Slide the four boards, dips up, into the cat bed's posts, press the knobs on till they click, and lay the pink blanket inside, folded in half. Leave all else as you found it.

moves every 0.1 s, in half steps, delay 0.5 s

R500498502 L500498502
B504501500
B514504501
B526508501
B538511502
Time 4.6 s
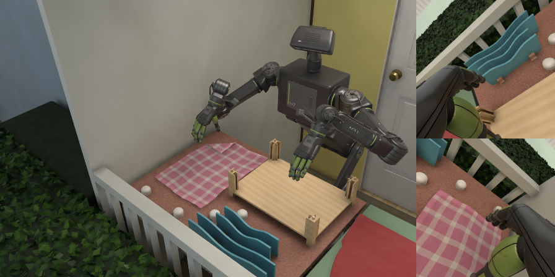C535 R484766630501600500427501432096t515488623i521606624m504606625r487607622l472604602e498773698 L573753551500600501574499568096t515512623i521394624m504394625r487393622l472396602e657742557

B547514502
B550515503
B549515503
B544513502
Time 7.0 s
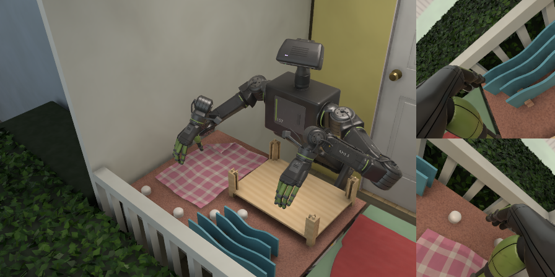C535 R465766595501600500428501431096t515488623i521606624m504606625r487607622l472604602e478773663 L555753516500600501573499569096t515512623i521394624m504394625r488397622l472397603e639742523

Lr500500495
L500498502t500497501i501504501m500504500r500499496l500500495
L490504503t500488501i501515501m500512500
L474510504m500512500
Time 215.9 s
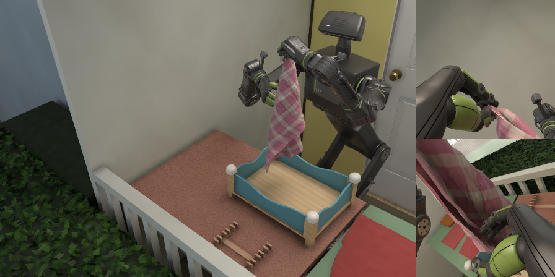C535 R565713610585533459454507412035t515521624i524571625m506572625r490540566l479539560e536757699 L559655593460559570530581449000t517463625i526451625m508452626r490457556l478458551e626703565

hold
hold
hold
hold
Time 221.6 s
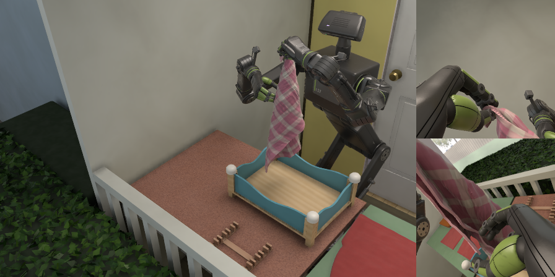C535 R558709616585533459454507412035t515521624i524571625m506572625r490540566l479539560e534755703 L559655593460559570530581449000t517463625i526451625m508452626r490457556l478458551e626703565

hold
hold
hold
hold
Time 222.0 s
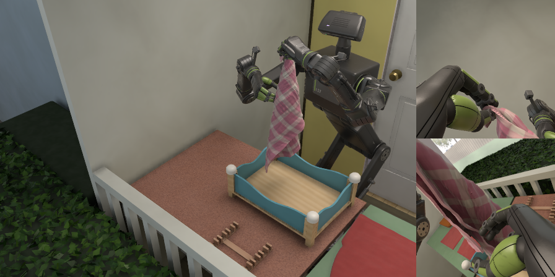C535 R558709616585533459454507412035t515521624i524571625m506572625r490540566l479539560e534755703 L559655593460559570530581449000t517463625i526451625m508452626r490457556l478458551e626703565

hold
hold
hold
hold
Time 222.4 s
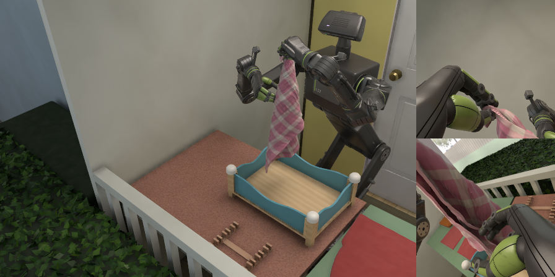C535 R558709616585533459454507412035t515521624i524571625m506572625r490540566l479539560e534755703 L559655593460559570530581449000t517463625i526451625m508452626r490457556l478458551e626703565

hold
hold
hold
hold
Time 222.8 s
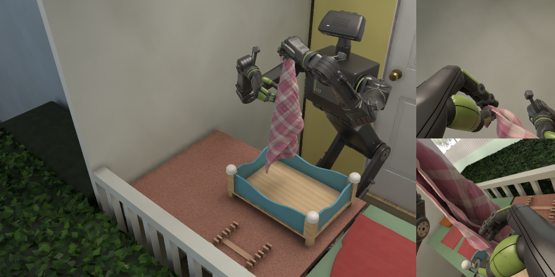C535 R558709616585533459454507412035t515521624i524571625m506572625r490540566l479539560e534755703 L559655593460559570530581449000t517463625i526451625m508452626r490457556l478458551e626703565

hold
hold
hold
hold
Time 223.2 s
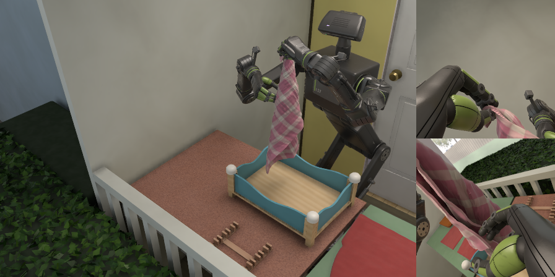C535 R558709616585533459454507412035t515521624i524571625m506572625r490540566l479539560e534755703 L559655593460559570530581449000t517463625i526451625m508452626r490457556l478458551e626703565

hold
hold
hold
R508500499
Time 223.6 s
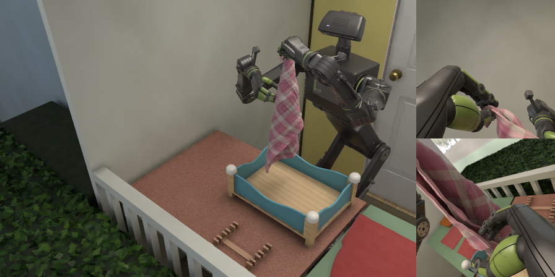C535 R558709616585533459454507412035t515521624i524571625m506572625r490540566l479539560e534755703 L559655593460559570530581449000t517463625i526451625m508452626r490457556l478458551e626703565

R516504497
R520504494
R520504494
R520502494
R520502496
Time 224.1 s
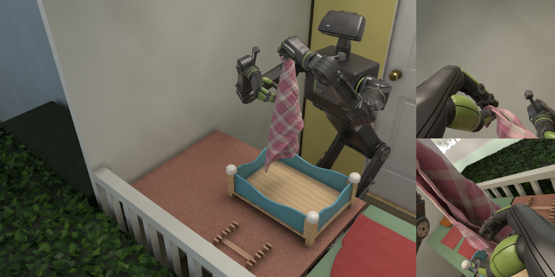C535 R559709616585533459454507412035t515521624i524571625m506572625r490540566l479539560e534755703 L559655593460559570530581449000t517463625i526451625m508452626r490457556l478458551e626703565

R520502498
R518502499
R512500499
hold
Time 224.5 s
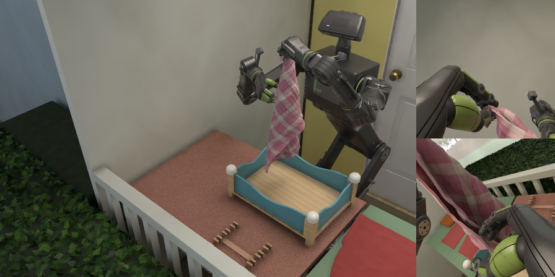C535 R562711614585533459454507412035t515521624i524571625m506572625r490540566l479539560e535756702 L559655593460559570530581449000t517463625i526451625m508452626r490457556l478458551e626703565

hold
hold
hold
hold
